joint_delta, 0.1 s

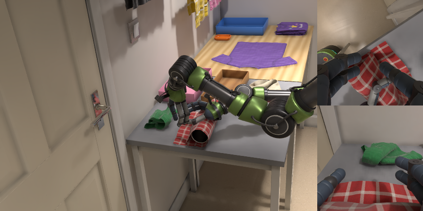R joints -20 16 78 55 -34 37, 739 47 70, 96 13 -26, 16 -98 10, 75, tips 0 -46 146, 12 45 147, -12 46 146. L joints 0 37 82 21 -84 150, 712 178 127, -1 0 -100, 82 -57 0, 27, tips 0 23 145, 12 -22 147, -12 -22 147. Torso joints 559. Base. Camera 129 1275 849, 46 -76 -47, -88 -46 -11

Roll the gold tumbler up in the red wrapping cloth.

R497492516493504505499i500500500m500499500 L500500500500500500501t500501500i500499500m500500500 B500500500
